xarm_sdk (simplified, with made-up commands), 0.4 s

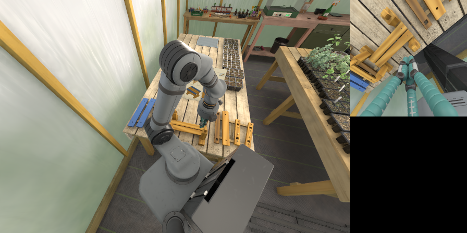R 140 -273 206, -1 0 -100, -87 -50 0, 2. Base. Camera -9 116 832, 41 -42 -81, -72 -70 0
arm.set_servo_cartesian([139.6, -272.8, 206.0, 179.7, 0.4, -60.2])
arm.set_gripper_position(12)
base.move(0.0, 0.0, 0.0)

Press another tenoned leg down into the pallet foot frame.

arm.set_servo_cartesian([108.8, -289.5, 184.4, 179.2, 0.3, -60.2])
arm.set_gripper_position(0)
base.move(-0.2, -0.1, 0.0)
